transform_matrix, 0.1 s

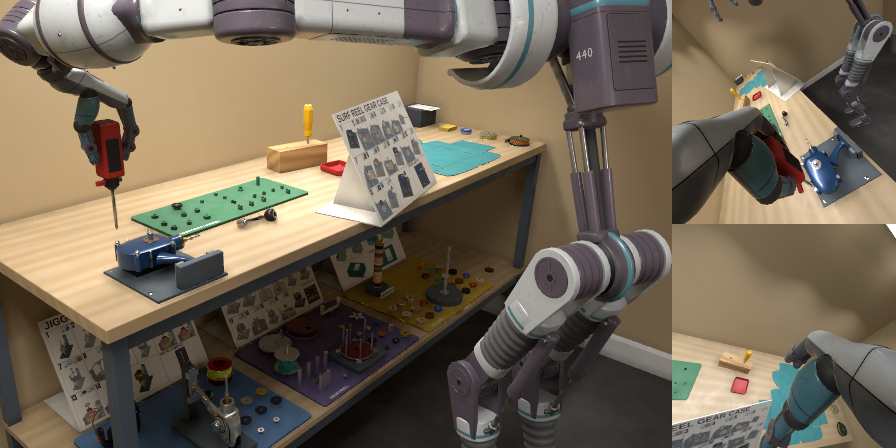R 597 68 567, 0 0 -100, 100 0 0, 119, tips 21 -14 152, 30 130 154, 6 130 155. L 319 857 253, -1 0 -100, -38 92 1, 36, tips 20 -29 153, 29 -84 154, 6 -86 154. Base. Camera -923 989 584, 83 -42 -37, -44 -90 3
right matrix: 0.002 1.000 0.002 0.597 1.000 -0.002 0.000 0.068 0.000 0.002 -1.000 0.567; gripper: 0.119; thumb: 0.021 -0.014 0.152; index: 0.030 0.130 0.154; middle: 0.006 0.130 0.155
left matrix: -0.923 -0.383 -0.015 0.319 -0.384 0.924 0.001 0.857 0.013 0.007 -1.000 0.253; gripper: 0.036; thumb: 0.020 -0.029 0.153; index: 0.029 -0.084 0.154; middle: 0.006 -0.086 0.154
base: 0.000 0.000 0.000

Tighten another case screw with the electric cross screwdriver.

left matrix: -0.923 -0.384 -0.014 0.319 -0.384 0.923 0.002 0.857 0.013 0.007 -1.000 0.254; gripper: 0.020; thumb: 0.026 -0.063 0.142; index: 0.030 -0.063 0.148; middle: 0.006 -0.074 0.150
